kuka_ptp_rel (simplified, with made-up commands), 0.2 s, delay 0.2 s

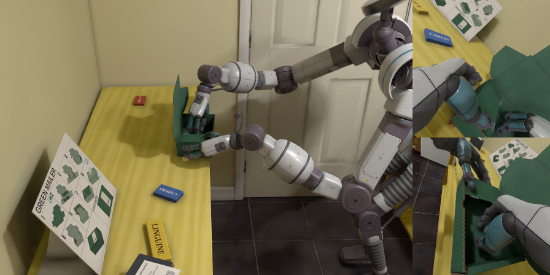R joints 80 24 -39 82 60 -76 -26, 858 -73 831, 4 -3 -100, 52 86 0, 24, tips 21 38 154, 30 85 157, 6 78 154. L joints 50 13 -14 105 15 -54 91, 863 86 869, 53 -77 -35, -76 -62 21, 100, tips 21 2 153, 30 -118 155, 6 -119 155. Torso joints 390. Base. Camera 835 1729 1902, 0 -85 -52, -100 1 -1

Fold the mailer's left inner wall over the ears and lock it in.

R: PTP_REL {A1 -0.31, A2 -0.23, A3 0.92, A4 2.64, A5 -4.58, A6 -0.58, A7 9.56}
R: GRIP(20.3)
R: SET_index({index_x -0.5, index_y -3.3, index_z -0.7})
L: PTP_REL {A1 0.05, A2 -0.01, A3 -0.01, A4 -0.19, A5 0.04, A6 0.08, A7 -0.03}
L: GRIP(99.1)
SET_base({forward -0.3, left 0.0, turn_left 0.00})
